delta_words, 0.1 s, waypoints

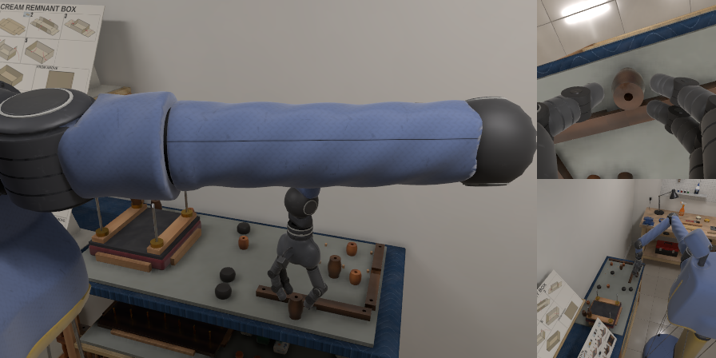R 79 719 882, 0 100 0, -79 0 61, 46, tips 0 -35 177, 15 33 178, -15 33 178. Base. Camera 801, 0 41 91, 100 -1 0

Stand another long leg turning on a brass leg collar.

R down 18 tipaway 0 close 6t500504500i500495500m500496500 B500500500
